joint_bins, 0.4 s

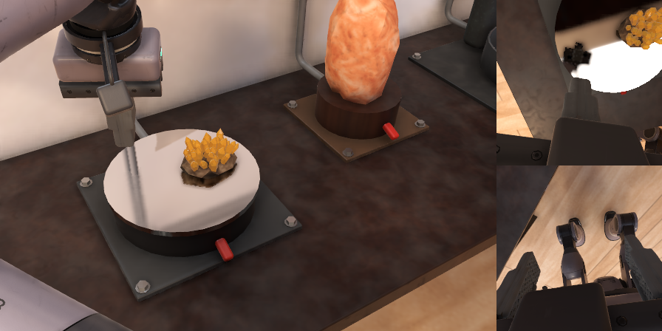R joints 108 -5 -74 69 -77 110 -101, 400 53 1041, 0 0 -100, 0 -100 0, 94. L joints 2 113 5 101 108 -83 31, 388 498 985, 18 8 -98, 32 -95 -1, 0. Torso joints 271. Camera -45 253 1343, 74 18 -65, 25 -97 2

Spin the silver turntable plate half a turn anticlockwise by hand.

128 128 128 128 128 128 128 255 72 126 139 104 109 176 142 1 128
